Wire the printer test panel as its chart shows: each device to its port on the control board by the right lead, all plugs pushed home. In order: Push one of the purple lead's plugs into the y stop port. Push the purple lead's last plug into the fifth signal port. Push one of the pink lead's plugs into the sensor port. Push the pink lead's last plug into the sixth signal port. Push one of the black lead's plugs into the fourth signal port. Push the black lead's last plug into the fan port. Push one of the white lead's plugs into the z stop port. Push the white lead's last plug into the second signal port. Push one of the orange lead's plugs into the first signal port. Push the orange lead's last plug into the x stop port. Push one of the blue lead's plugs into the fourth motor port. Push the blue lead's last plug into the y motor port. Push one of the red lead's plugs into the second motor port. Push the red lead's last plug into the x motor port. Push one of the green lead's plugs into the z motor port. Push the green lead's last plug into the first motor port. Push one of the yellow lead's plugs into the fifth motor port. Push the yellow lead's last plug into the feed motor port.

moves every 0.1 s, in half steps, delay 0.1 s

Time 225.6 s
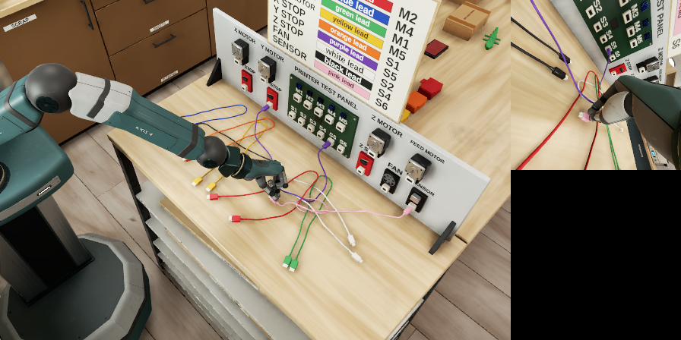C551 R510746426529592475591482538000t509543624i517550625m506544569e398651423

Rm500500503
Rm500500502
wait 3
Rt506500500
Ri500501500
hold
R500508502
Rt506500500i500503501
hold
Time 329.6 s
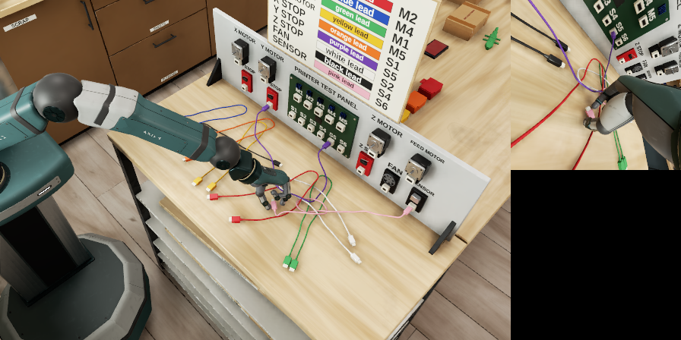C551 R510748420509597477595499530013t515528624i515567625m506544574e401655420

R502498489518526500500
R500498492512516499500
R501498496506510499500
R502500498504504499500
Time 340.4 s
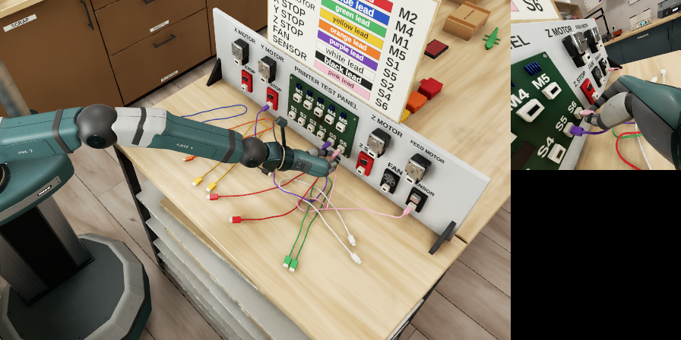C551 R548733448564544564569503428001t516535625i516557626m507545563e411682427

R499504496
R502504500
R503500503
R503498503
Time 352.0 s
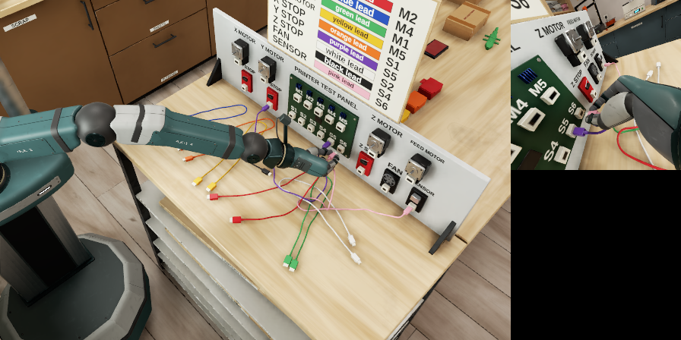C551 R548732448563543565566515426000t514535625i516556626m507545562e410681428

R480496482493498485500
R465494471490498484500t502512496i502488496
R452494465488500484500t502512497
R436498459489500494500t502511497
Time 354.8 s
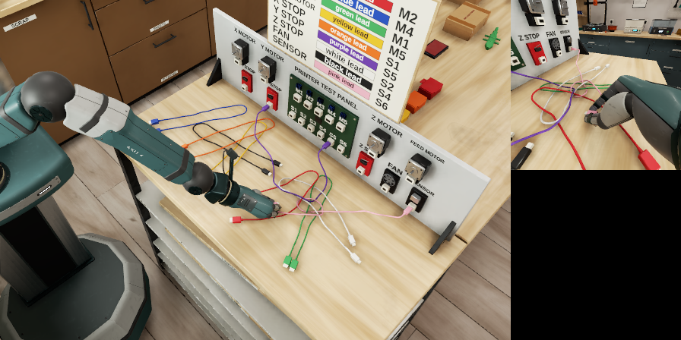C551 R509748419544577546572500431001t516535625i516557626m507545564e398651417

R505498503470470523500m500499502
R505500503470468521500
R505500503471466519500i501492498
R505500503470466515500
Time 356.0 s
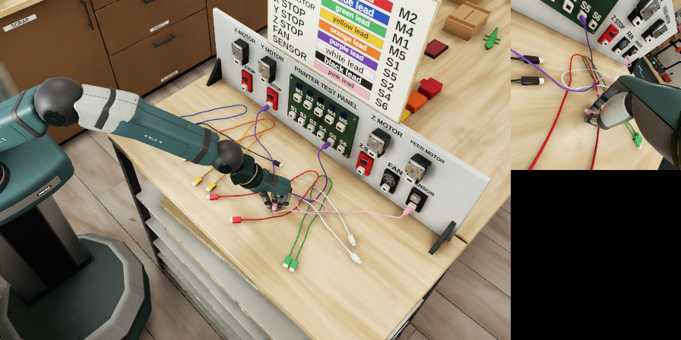C551 R509748420501600496600500503001t515535625i516557627m506544567e401656419

R498502502490486500500
hold
R500502500
hold
Rt501505499i501494498
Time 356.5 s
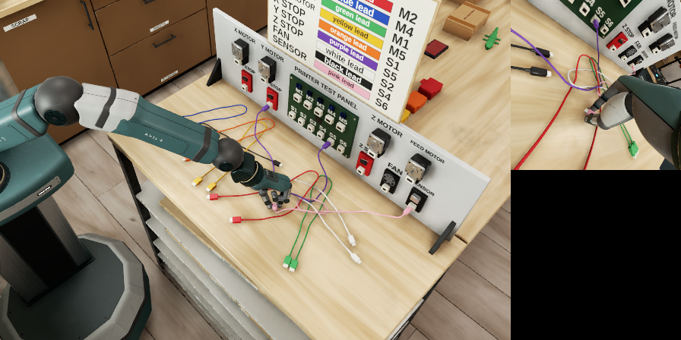C551 R509747420501599489599500512001t515535625i516557627m506544567e401656419

R500500500501502496500t500502500i500498500
R498498500502502491500t500499500i500501500
R500498500502502491500t500497500i500504500
R502498500t500495499i499505499
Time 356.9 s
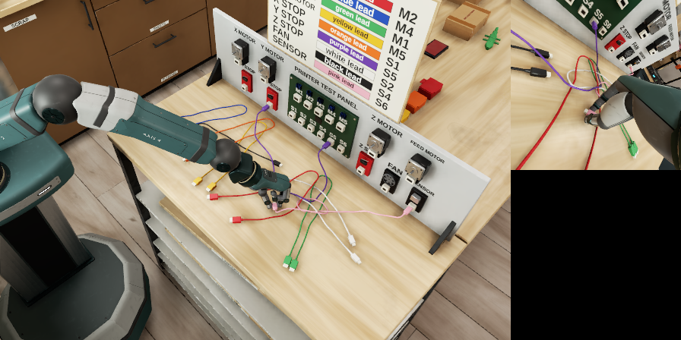C551 R509747420505599490599496512003t515533625i516558627m506544567e400655419

Rt500490499i499512498m500500502
R502498498500500498500t500495499i499508499m500501503
R500498492500502498500t500498500i500504500m500501504
R501500487m500501503
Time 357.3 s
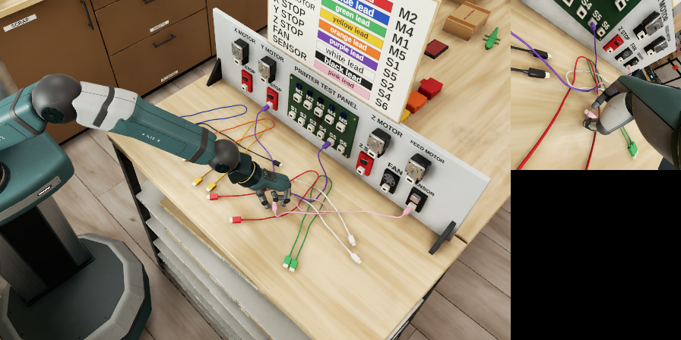C551 R510747420507599490599495511015t515526624i515567625m506544570e400655419

Rt500502500i500498500
R501500496m500500502
hold
hold
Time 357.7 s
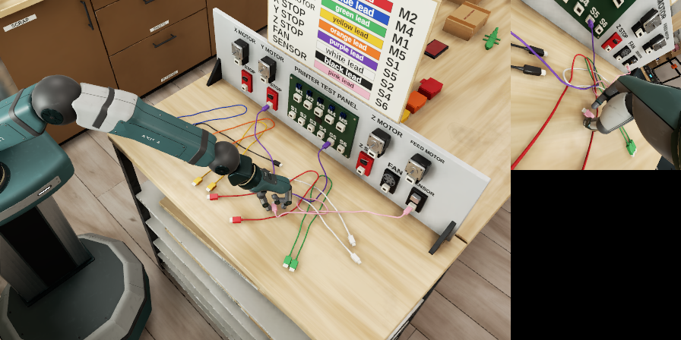C551 R510747418507599490599494510013t515528624i515566626m506544572e400655419

Rm500499501
hold
Rt500501500i500498500m500499501
R498500500t501504499i501495499m500500499
R496502499t500504500i500494500m500500501
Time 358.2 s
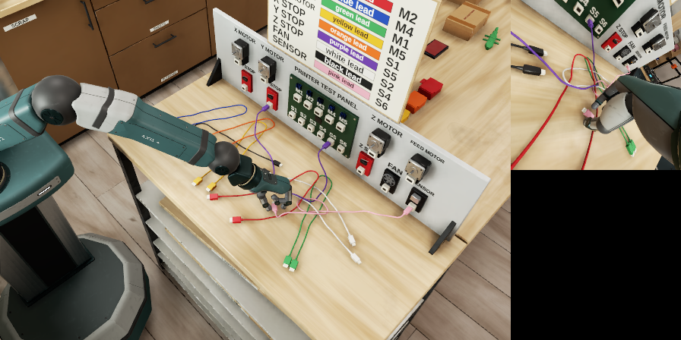C551 R510747418507599490599494510012t515528624i515566626m506543574e400655419

R496502499t500504500i500494500
R494500499i500496500
Rt500503500i501494500
R496500499t500504500i501494500
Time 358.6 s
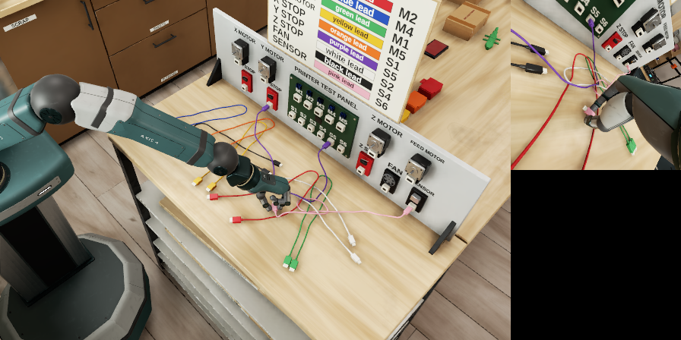C551 R509747418507599490599494510005t515532624i516559626m506543574e400654419

Rt500501500i500498500
Rt500504499i500496498m500500498
R500500500t500504498i501495497m500500497
Rt500507498i501493498
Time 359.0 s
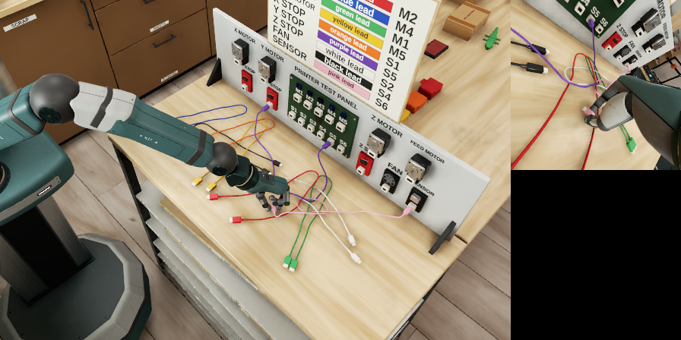C551 R509747418507599490599494510003t515533625i516558626m506543574e400654418

Rm500500497
Rm500500497
R500500500500502502500t501506499i501493498m500500497
R502502500502502510500m500500497
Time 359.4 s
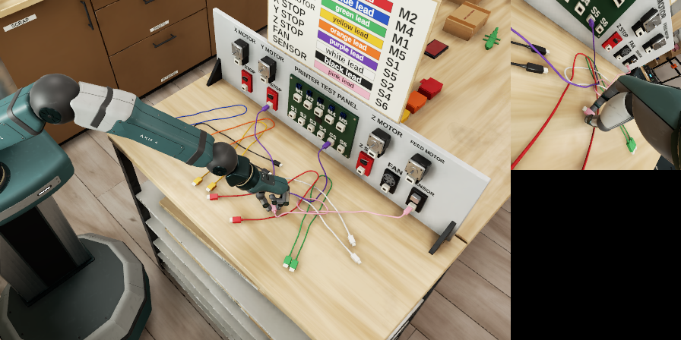C551 R509748418506599490599495510002t515534624i516557626m507544570e400654419

R504504501503504516500
R500504502512514510500
R493504506520528500500
R488504509526534496500m500501499
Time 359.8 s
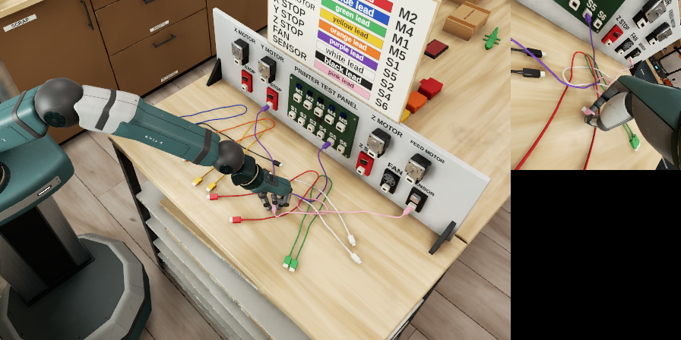C551 R509748418499600496600501502002t515533624i516557626m507544568e401656418

R488504509528536496500
R488504509527536494500
R487504507527536494500
R487504507527536492500
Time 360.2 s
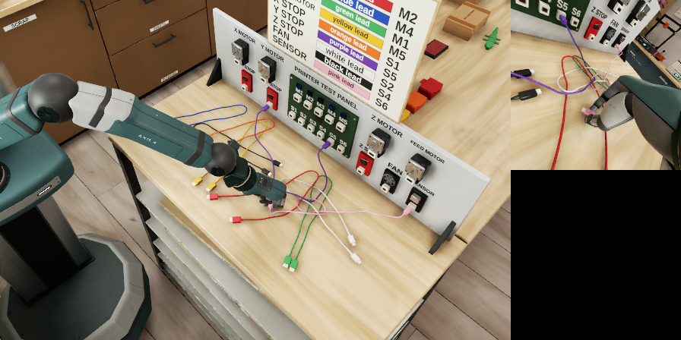C551 R507748420503599513598499480002t515534624i516557626m507545567e399653418

R491506504528536490500
R496506501528534488500
R499508496528534486500
R501508494529532483500
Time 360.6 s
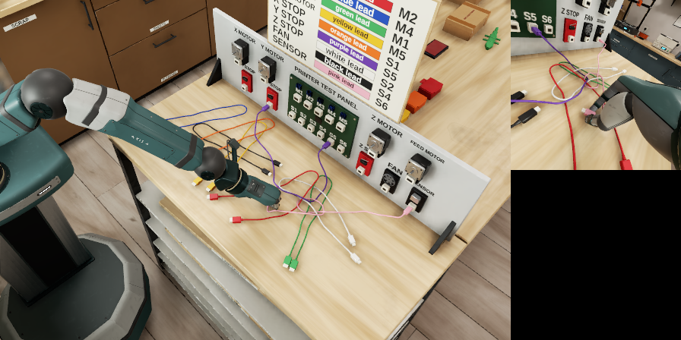C551 R506748422515594530590500456002t514534624i516557626m507545567e397650418

R503510493529532481500
R505510493528530478500
R504512491529528475500
R504512491529526473500
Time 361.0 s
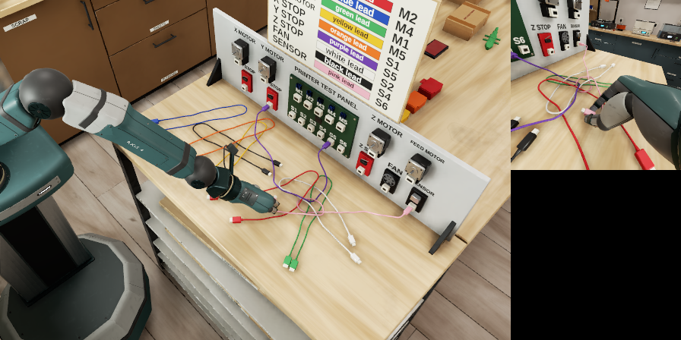C551 R507748421535583543578500437002t516534624i516557626m507545567e397650417

R505512493529522471500
R505512493526520470500
R505514493526518468500
R507514492526516468500
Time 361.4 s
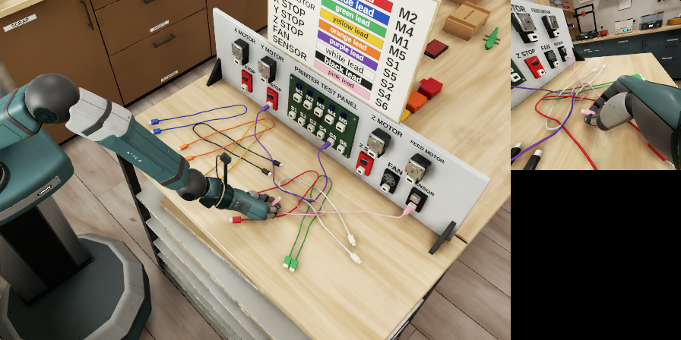C551 R509749420561561552565500424002t517533625i516556626m507545567e399652417

R507512492524512470500
R505512495518508478500
R502510498510504488500
R500508498503502495500
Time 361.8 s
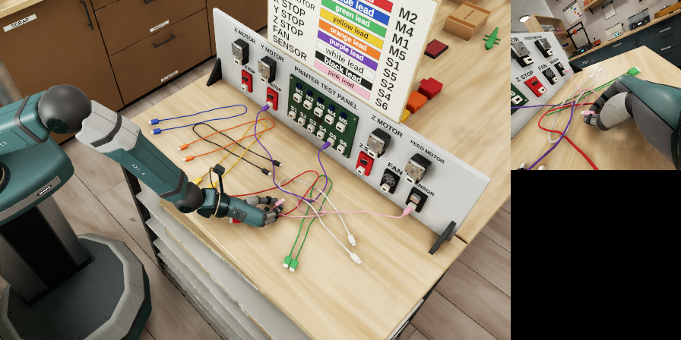C551 R511749420574540554559500419002t517533625i516555625m507545567e403659416

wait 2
Rt499509498i501494498
R502502500t500513496i502490496m500500499
R502488500t500514496i502489496m500500498
R502466500500500500500m500500497
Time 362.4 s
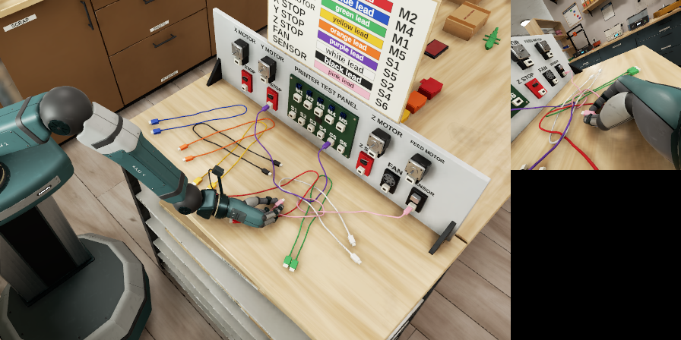C551 R511749419575539554559500419002t517533625i516555625m507545567e403660416

R508440508500498500500i502488496
R523426520500496500500t500513496m500500498
R548434543500492500500
R570448560500490500500
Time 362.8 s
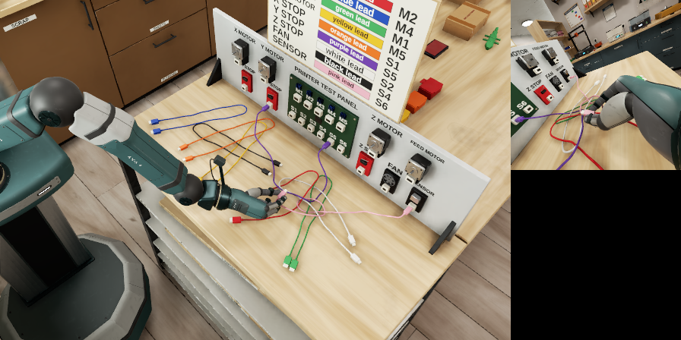C551 R512741421574539555559500420001t516534625i517556626m507545564e400654417

R576458567498490500500
R571462564498490500500
R554472550500492500500
R535482531
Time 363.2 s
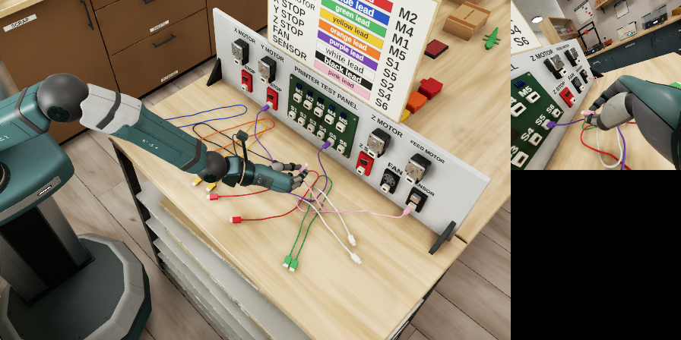C551 R528729435569540560565500424001t515534625i517556626m507545563e402657423

R518492515
hold
hold
hold
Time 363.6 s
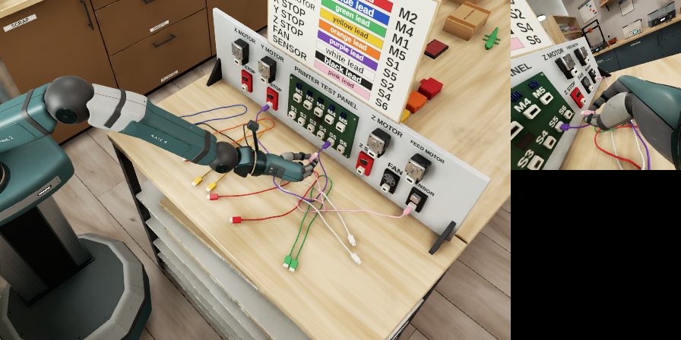C551 R532727439568539562567500426001t515534625i517556626m507545563e403660424

R518504498501500504500
R537510500502500508500
R552522513502500508500
R555528525501498506500
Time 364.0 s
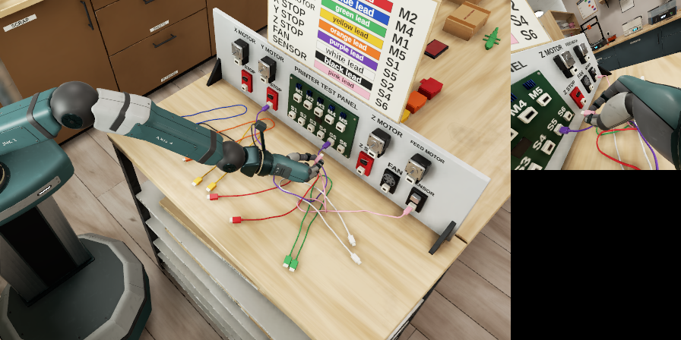C551 R537728440567541562567503426001t515534625i517556626m507545563e405664424

R545522527501498504500
R534512523502498502500
R525504519502498500500
R518502517t502513496
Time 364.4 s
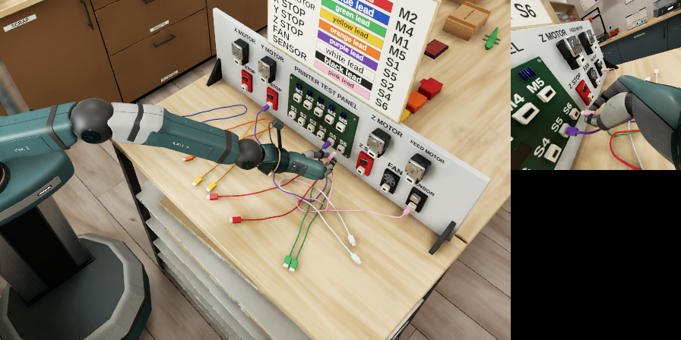C551 R546732446565542564568506427001t515534625i517556626m507545563e410677426

R510500510
hold
hold
R500500498
hold
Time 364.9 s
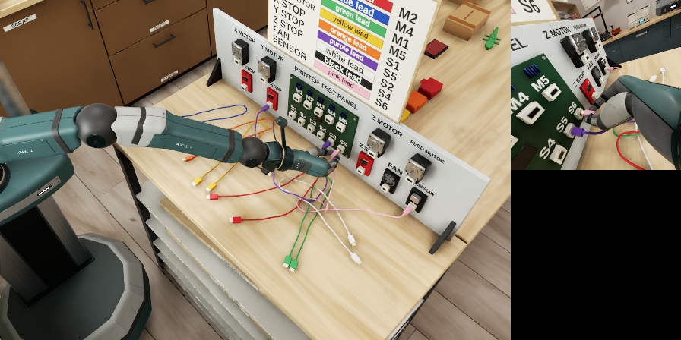C551 R548732448564542564569506427001t516534625i517556626m507545563e411682427

hold
R500502498
R500506498
R500506500
R502502502
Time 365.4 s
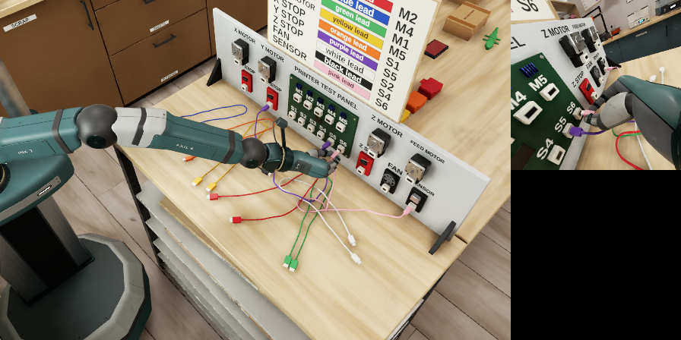C551 R548733447564542564568506427001t516534625i517556626m507545563e411683427

R503500503
R503498503
R502498502
hold
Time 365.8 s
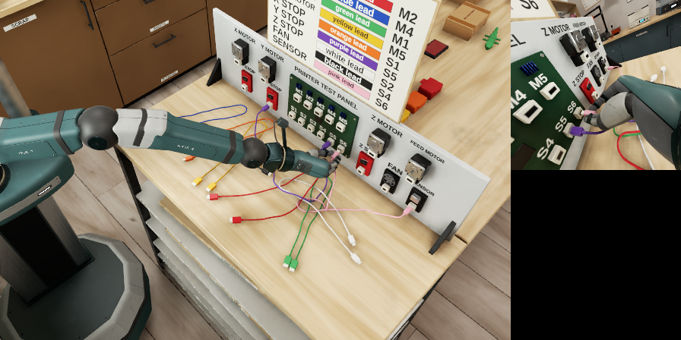C551 R549733448564542564569506427001t516534625i517556626m507545563e411684427

R500500502
hold
hold
hold
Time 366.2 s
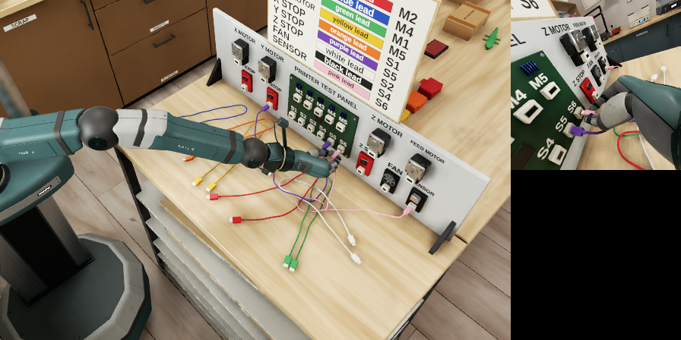C551 R549734448564542564569506428001t516534625i517556626m507545563e411684428

R500498500498500500500t502512497i501489496
hold
R502496500500500500500t502510497i501490496
hold
R500498500502500502500i502491497
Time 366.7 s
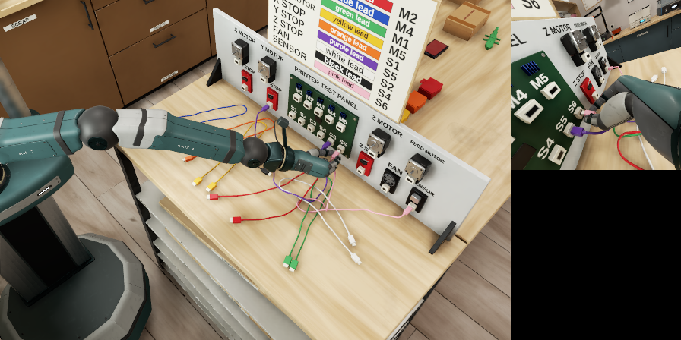C551 R549733448564543564569506428002t516534625i516556626m507545563e411684427

R500498500t500510497
hold
Ri501490497
hold
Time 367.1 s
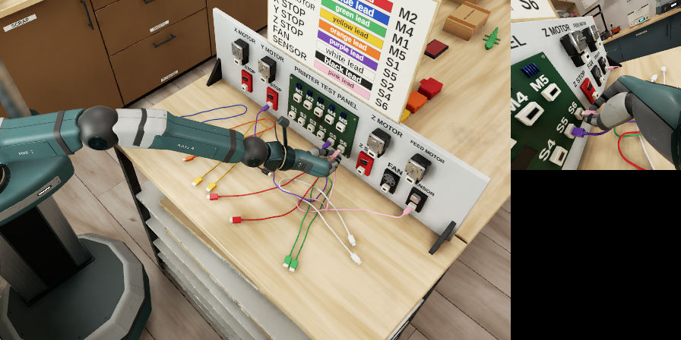C551 R549733448564542564568507427002t515534624i517556626m507545563e411684428

R500498500502500500500
hold
R500500500500500500500
Rt501511497i502489496
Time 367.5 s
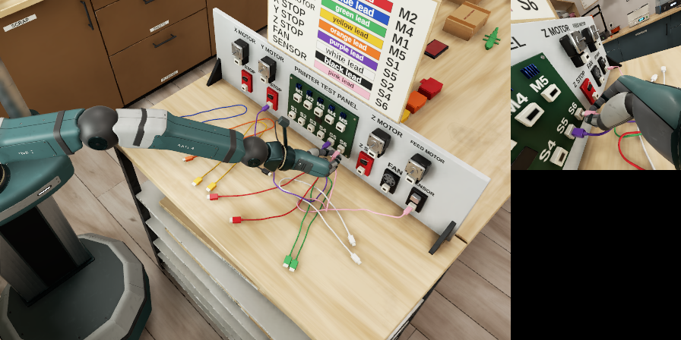C551 R549733448564542564568507427001t515534624i516556626m507545563e411684427

R500500502505502505500t502515495i503485494
R501498504510504508500i503484494
R501498506508502507500t502516495
R501498506503502503500
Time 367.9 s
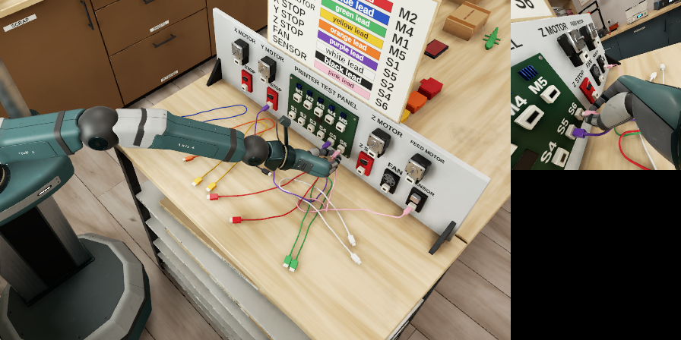C551 R549733448564542565567512427001t514535624i517556626m507545563e411684428

R502496508502500502500
R504496507502500502500
R504498507502500502500
R504500509502500502500
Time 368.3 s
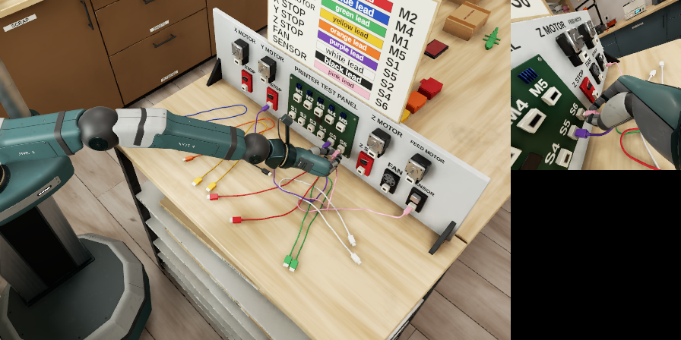C551 R549732449563542565566515426000t513536624i517557626m507545563e411685428

R504498509502500502500
R502498510502500502500
R502500510
hold
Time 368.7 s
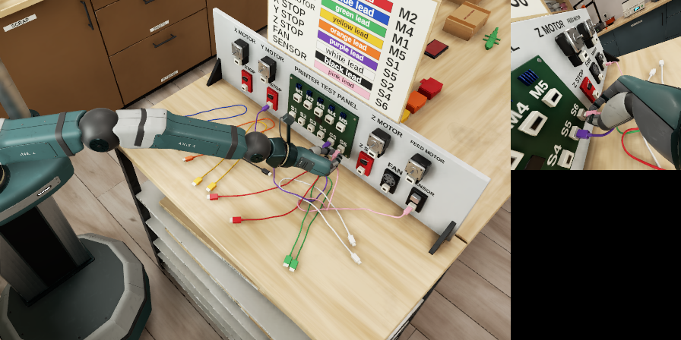C551 R549732449563542565565517426000t512536624i517557626m507545563e411686428

hold
R502500510t506521492i504476489
R500500510t506525490i505473487
R499498513i505472487
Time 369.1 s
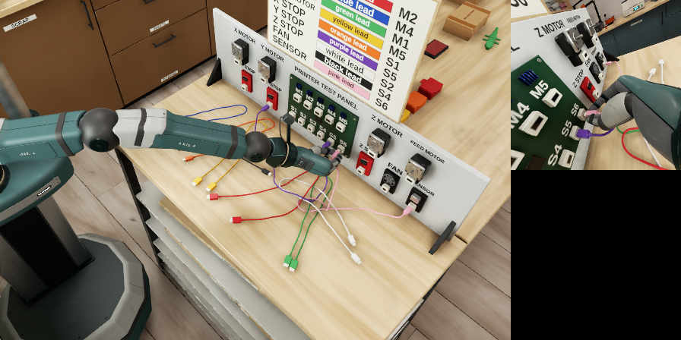C551 R550732449563542566565517426000t512536624i516557626m507545563e411686428

hold
R499500513
R499500513
hold
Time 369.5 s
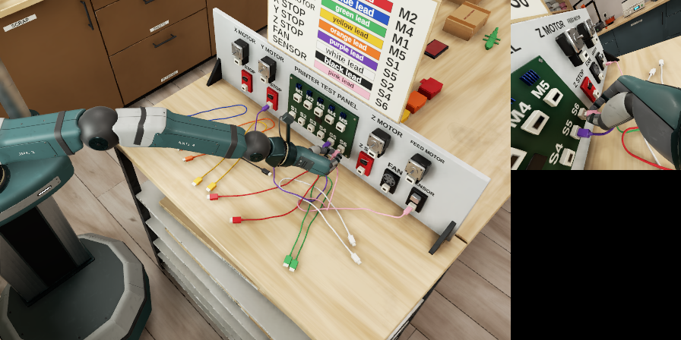C551 R549732449563542566565517426000t511537624i516557626m507545563e411685428

R499500513
hold
hold
R501500514502500502500t506527488i506468484
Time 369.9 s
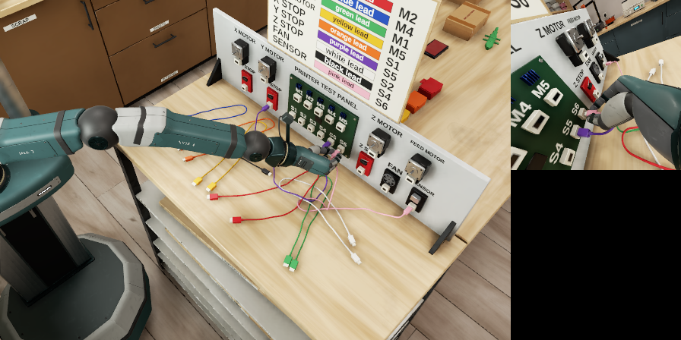C551 R549732449563542566565517426000t512538624i516558626m507545563e411684428

R502500518t507529487i507467483
R500500520502498502500i507466483
R500500520502498502500
R501502522
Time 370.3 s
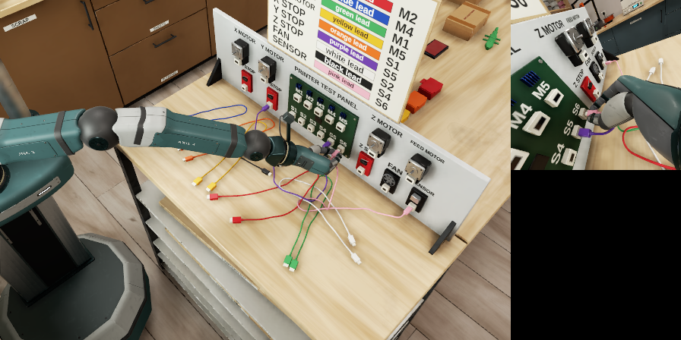C551 R549732450563541566565519426000t511539623i516558627m507545563e411685428

R501504522502498502500
hold
R501504522
R501502522
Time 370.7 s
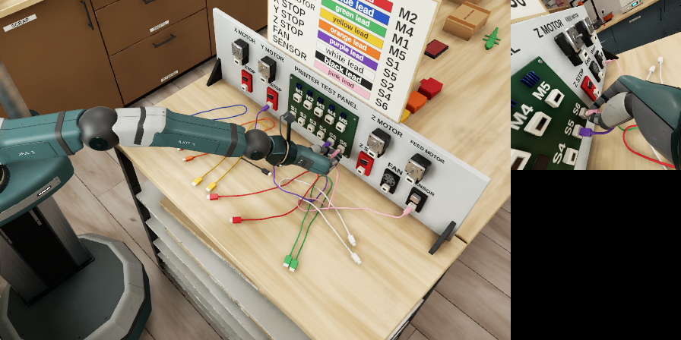C551 R549732450563541566564520426000t510540623i515559627m507545563e411685428

R502502520
hold
hold
R502502518500498500500
hold
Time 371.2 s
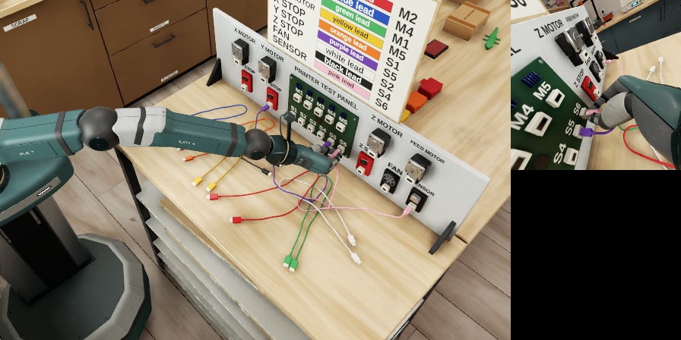C551 R549731450563541566564520426000t510540623i515559627m507545563e411685429

hold
R503504514498498498500t508526488i507466483
R502504508495498497500t508524489i506467484
R501502506495498497500t508523490i506468485
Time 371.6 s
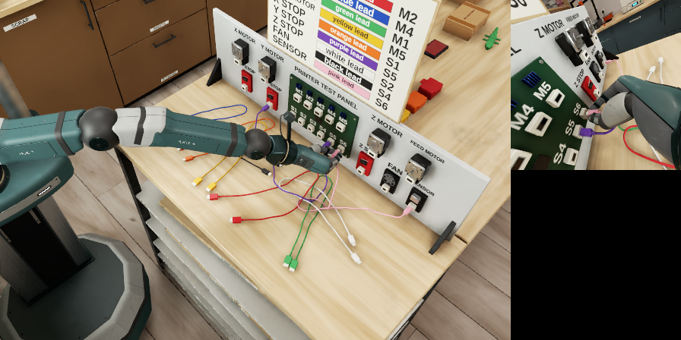C551 R549731450563542566565520426000t510540623i515559627m507545563e411685428

R500500502497498497500i506469486
R500502500497498497500t508522491
R500502500497498497500i505470487
R502500498t508522491
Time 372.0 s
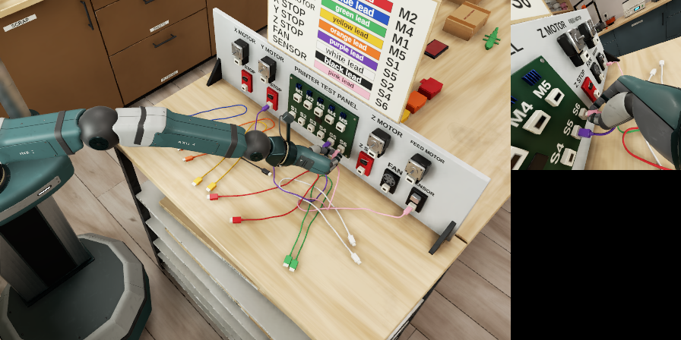C551 R549732449563542566566516426000t510539623i516558627m507545563e411685428

hold
R500502500500500500500
hold
hold
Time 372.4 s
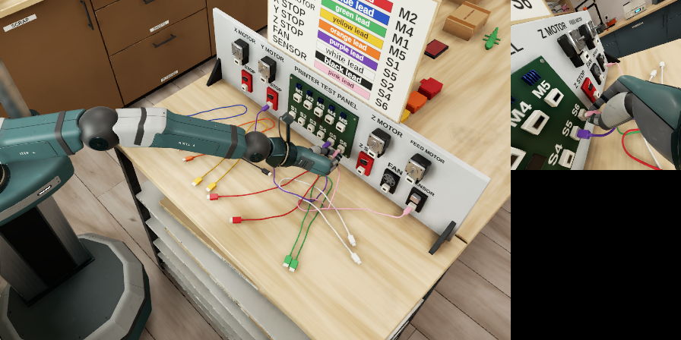C551 R549732449563542565566515426000t509538623i516557627m507545563e411685428

hold
R500500502t507520493i504476490
R500500502502500502500t507517495i503479492
R500500502t507515496i503481493
